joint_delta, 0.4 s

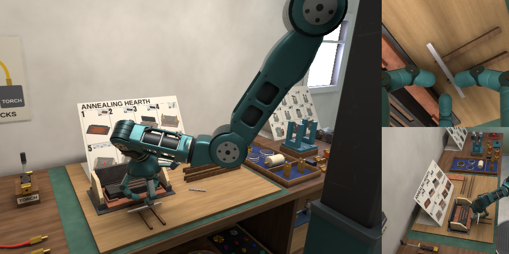R joints -50 20 79 -40 -109 -80, 381 254 849, 0 -1 -100, -51 86 -1, 28, tips 0 -24 137, 19 11 137, -19 11 137. Torso joints 751. Base. Camera -322 524 1320, 82 -49 -30, -51 -86 3

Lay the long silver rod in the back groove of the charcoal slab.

R500501466507526522499t500501500i500500500m500500500 B500500500
